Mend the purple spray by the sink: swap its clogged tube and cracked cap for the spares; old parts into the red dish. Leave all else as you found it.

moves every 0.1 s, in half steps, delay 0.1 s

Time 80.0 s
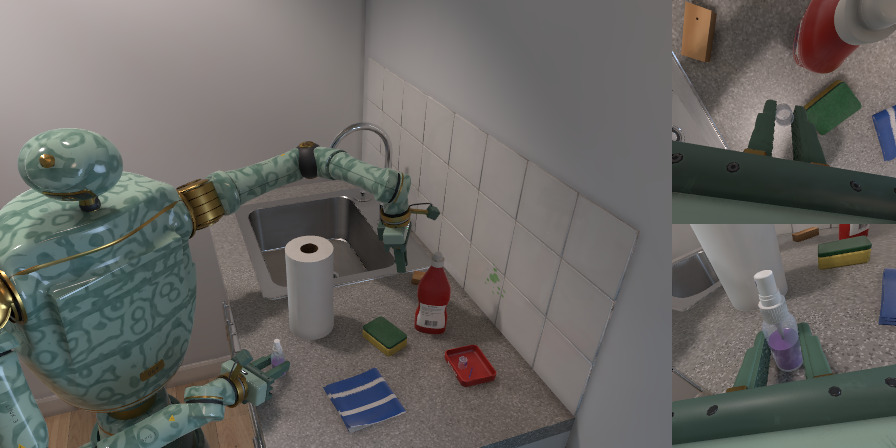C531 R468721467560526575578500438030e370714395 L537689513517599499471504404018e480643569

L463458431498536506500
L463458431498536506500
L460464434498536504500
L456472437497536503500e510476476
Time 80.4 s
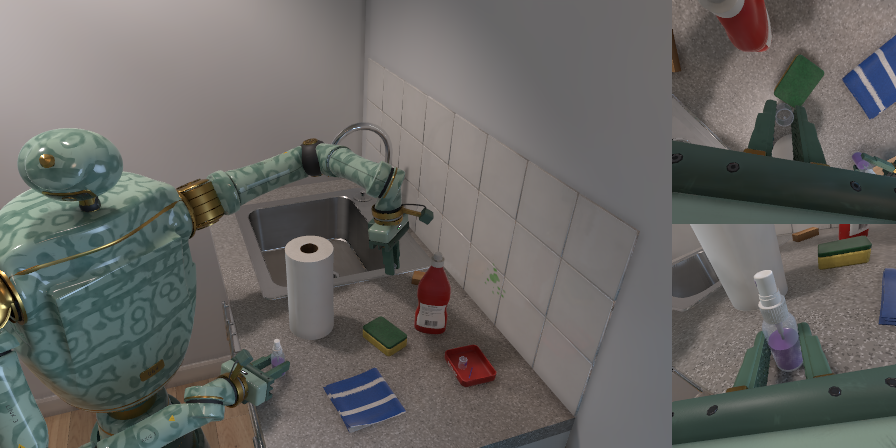C531 R468721467560526575578500438030e370714395 L530680498512599494446502416018e484638563

L451486446497536503500
L443502455497536503500
L436516461495536502500
L433522462495536502500
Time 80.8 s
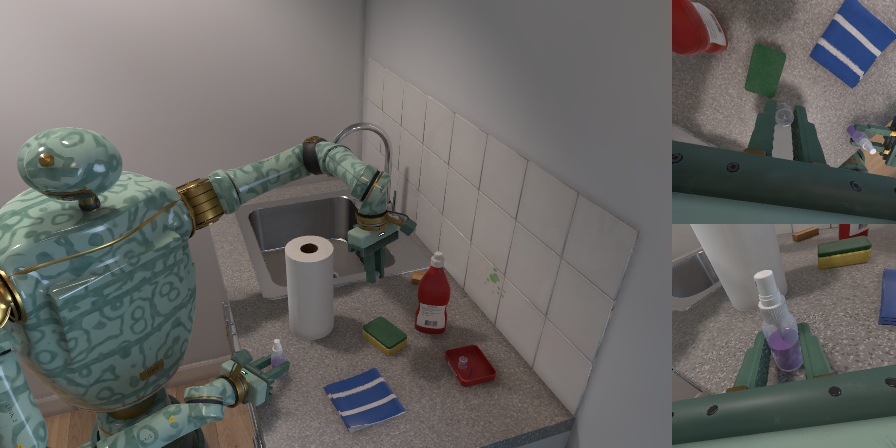C531 R468721467560526575578500438030e370714395 L518679487508599490425499433018e485635559

L433524464495536502500
L433526464494536500500
L432526466494536500500
L430524465493536501500
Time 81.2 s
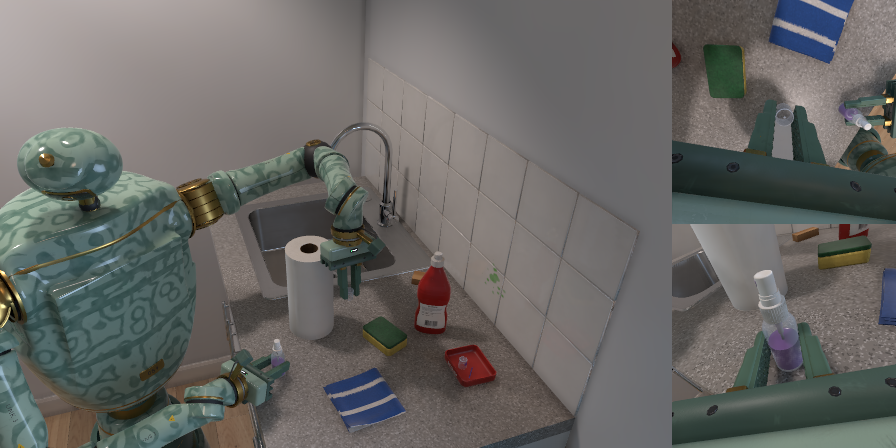C531 R468721467560526575578500438030e370714395 L504684479505599484410497456018e486637559

L433524464493534501500
L433526464494534500500e508502486
L433524464493536497500e509500482
L433524464493536497500e511500479
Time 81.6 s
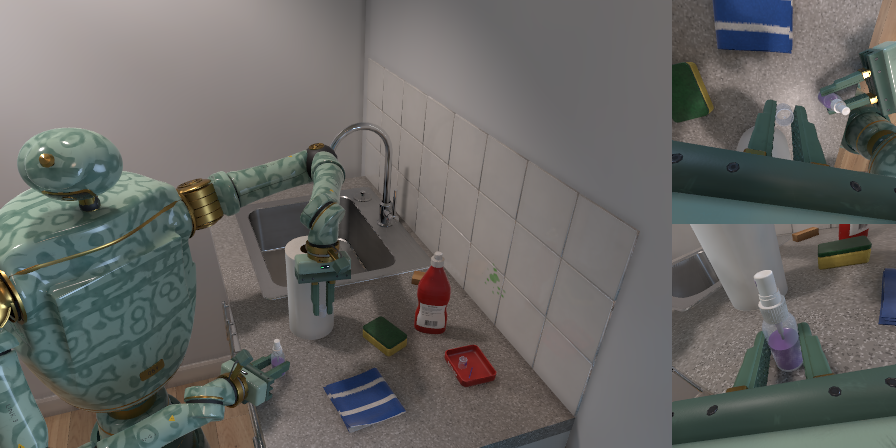C531 R468721467560526575578500438030e370714395 L489690472500598480402496481018e488639556

L433526464492536499500
L433524464492534499500
L434524467491532496500
L439522469491530496500
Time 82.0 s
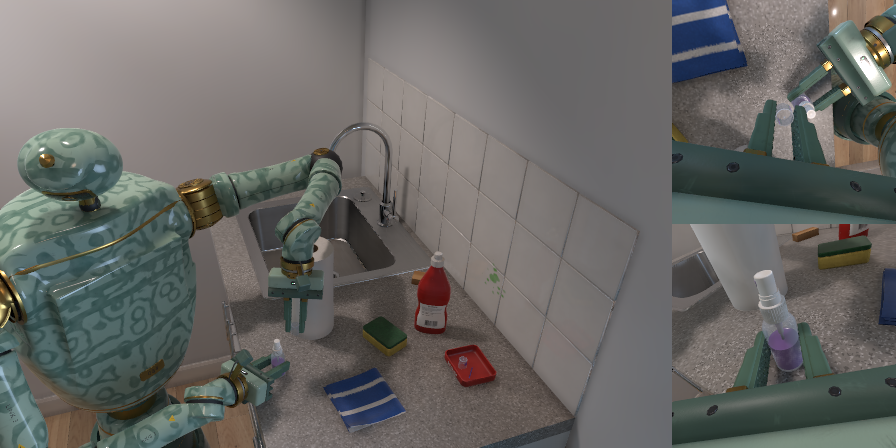C531 R468721467560526575578500438030e370714395 L474695464496597475400498508018e490639550

L456516476493524497500
L472510484496516498500
L485504494
L494500498
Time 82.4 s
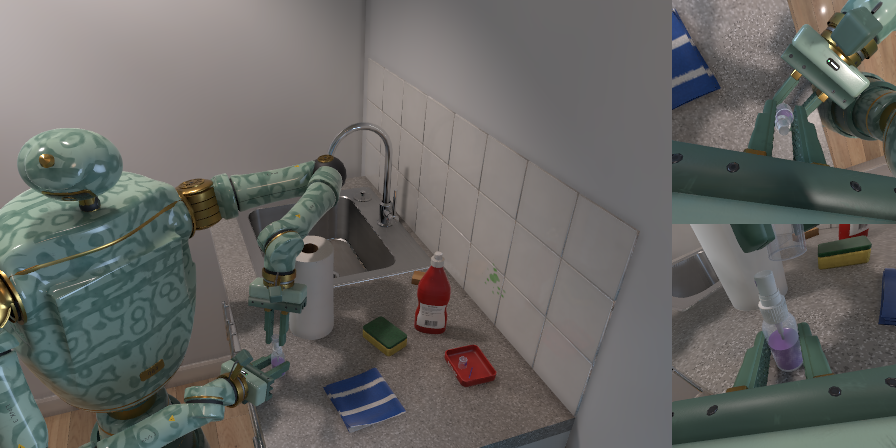C531 R468721467560526575578500438030e370714395 L466698459493596472403500524018e493641544

hold
hold
hold
L500500506
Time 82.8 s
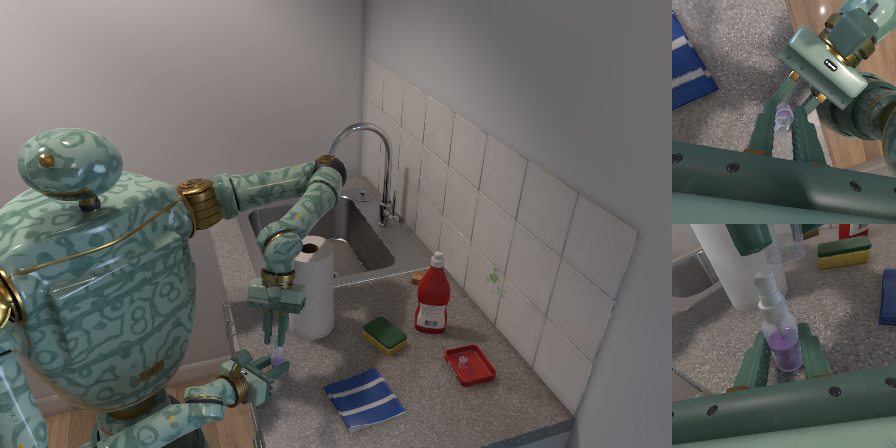C531 R468721467560526575578500438030e370714395 L465698459493596472403500523018e493641543

L500502515
L499504523
L500504528
L500508526
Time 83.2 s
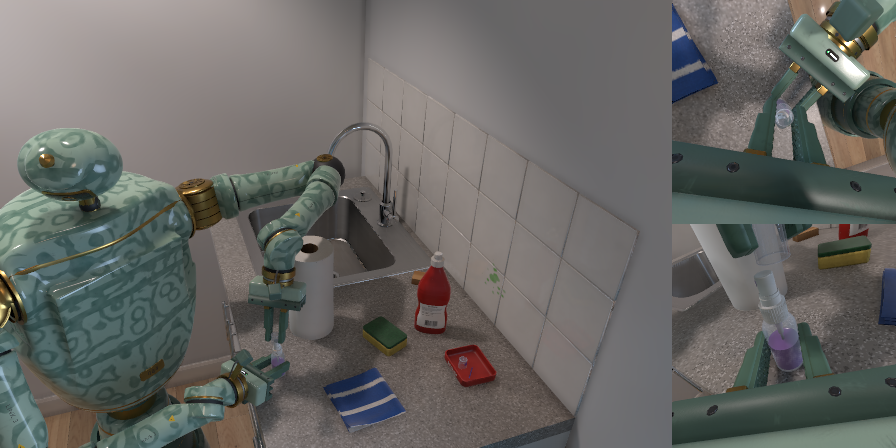C531 R468721467560526575578500438030e370714395 L465699463493596472403500523018e492642547

L499510519
L498512510
L499512502
L500510500
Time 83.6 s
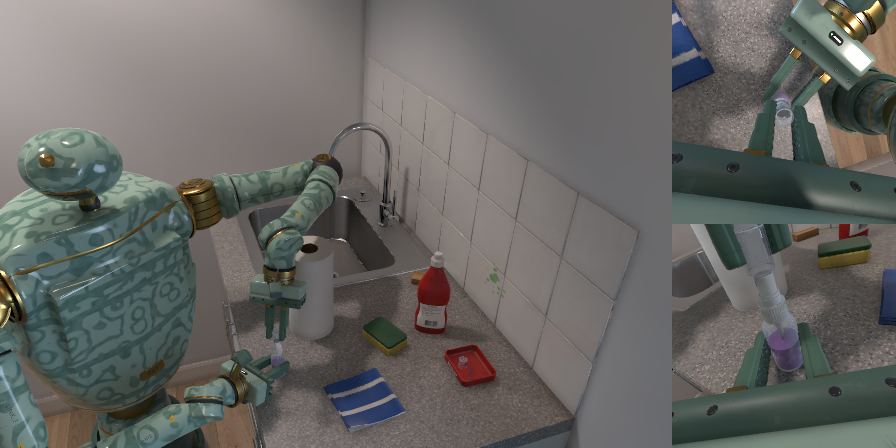C531 R468721467560526575578500438030e370714395 L465701466493596472403500523018e491643551

L500506500
hold
hold
L500500500
